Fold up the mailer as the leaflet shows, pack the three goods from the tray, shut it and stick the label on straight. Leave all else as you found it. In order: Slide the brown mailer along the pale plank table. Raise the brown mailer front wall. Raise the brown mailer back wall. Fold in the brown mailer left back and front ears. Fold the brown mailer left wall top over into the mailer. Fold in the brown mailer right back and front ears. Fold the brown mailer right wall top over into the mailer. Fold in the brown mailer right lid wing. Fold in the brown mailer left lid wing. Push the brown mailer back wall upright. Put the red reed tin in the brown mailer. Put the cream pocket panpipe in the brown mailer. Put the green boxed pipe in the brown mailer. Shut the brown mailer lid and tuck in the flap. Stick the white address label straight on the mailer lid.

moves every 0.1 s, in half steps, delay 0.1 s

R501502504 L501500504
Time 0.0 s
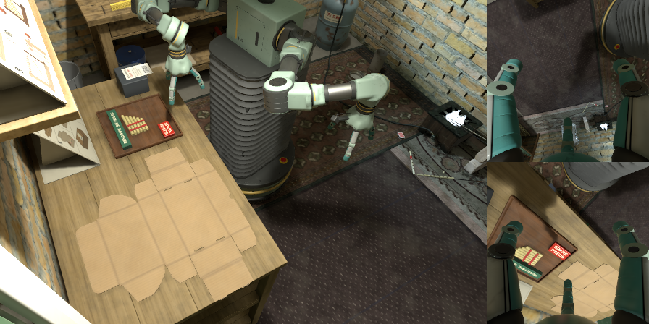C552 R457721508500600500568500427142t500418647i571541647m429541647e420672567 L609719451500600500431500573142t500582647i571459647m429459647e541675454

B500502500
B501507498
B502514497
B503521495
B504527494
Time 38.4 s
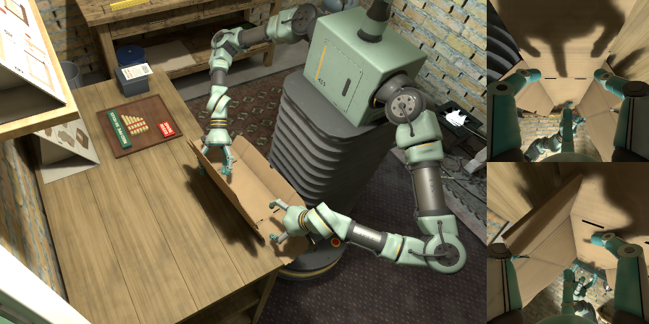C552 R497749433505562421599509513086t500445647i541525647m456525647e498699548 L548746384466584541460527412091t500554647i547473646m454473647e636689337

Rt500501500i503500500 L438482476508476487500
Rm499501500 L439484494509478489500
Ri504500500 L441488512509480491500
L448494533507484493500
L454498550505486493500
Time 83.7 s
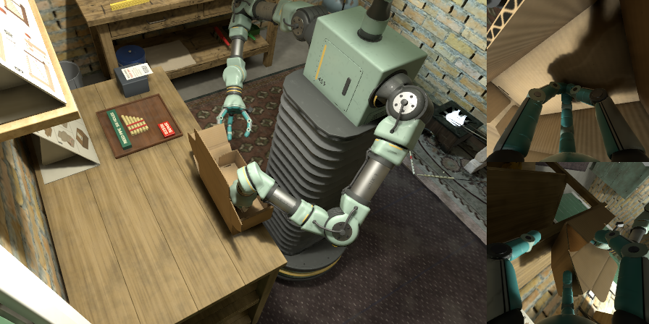C552 R508744472500548413521414453094t500445646i547527646m452527647e515678582 L515757406487597523546526415000t500504645i506495646m495495647e585713363

R526504436519506552500m499503500e468548454
R516516435518506546500e479570446
R491516445514504528500
R464510454
R448504458502498504500
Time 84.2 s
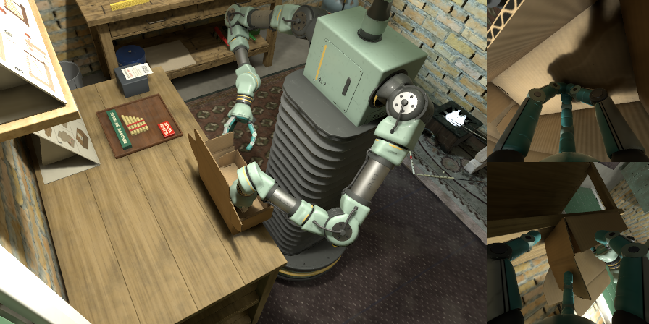C552 R509744460482554418542429444095t500445646i548527646m451529646e509686573 L515757406487596523546526415000t500504645i506495646m495495647e585713363

R460502459506496503500
R484498456511494505500
R508500455516494502500m501500500
R519504457518498498500
R519510461521498493500
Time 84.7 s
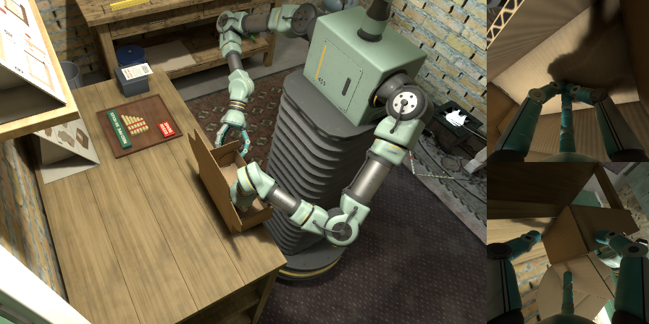C552 R504744451483559421546434441094t500445646i548527646m451527646e502689564 L515757406487597523546526415000t500504645i506495646m495495647e585713363

R519514461527496488500m501502501
R514518466532494480500
R511524474535494471500m503502501
R506518485532492464500
R505504493527490460500m504499500
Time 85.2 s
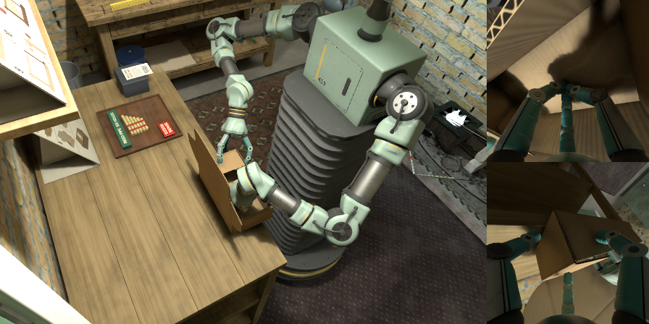C552 R507747445493575434540441430096t500445646i548527646m450530647e493689550 L515757406487596523546526415000t500504645i506495646m495495647e585713363

R502490498521488461500m505497500
R502484500519488461500
R500482498519486459500m504496500
R497480494521484459500m504495500
R482480486522482465500
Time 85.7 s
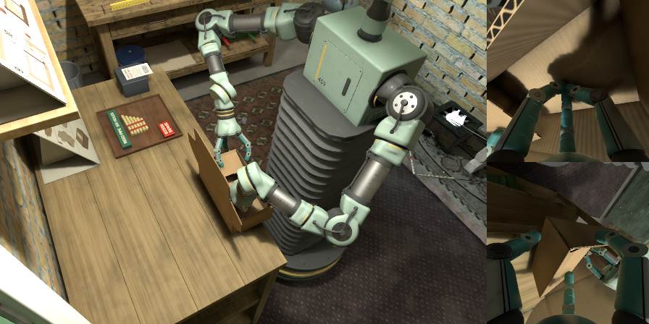C552 R508745445521582447530443423095t500445646i548527646m453530646e484676542 L515757406487596523546526415000t500504645i506495646m495495647e585713363

R458486473520478481500
R448494470514480496500m500497501e475468433
R463498477508486501500m498497501e484478454
R483502490
Rm497498500
